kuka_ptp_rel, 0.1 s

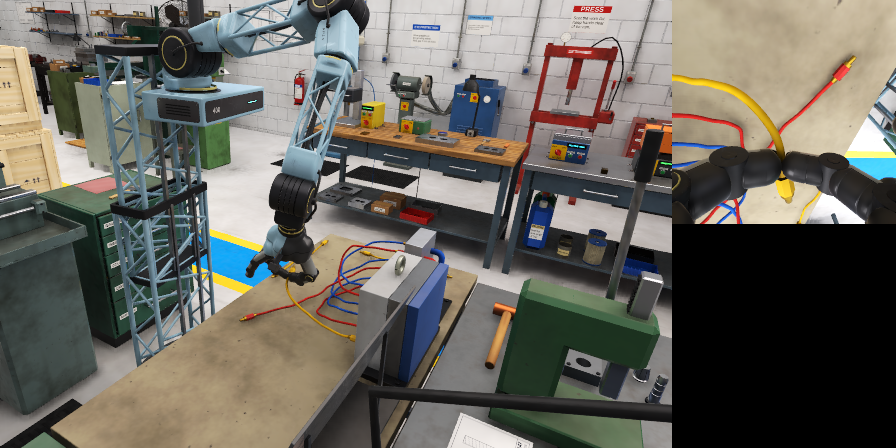R joints 6 71 -37 105 -116 -53 -83, 504 -265 163, -18 31 -93, -98 0 19, 0, tips 0 -14 158, 30 94 176, 0 9 161, -30 95 177. Torso joints 878. Base. Camera 925 -1160 746, -29 87 -40, 94 34 5

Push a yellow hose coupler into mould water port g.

PTP_REL {A1 -0.39, A2 -0.33, A3 -0.32, A4 0.35, A5 1.17, A6 -0.19, A7 3.39}
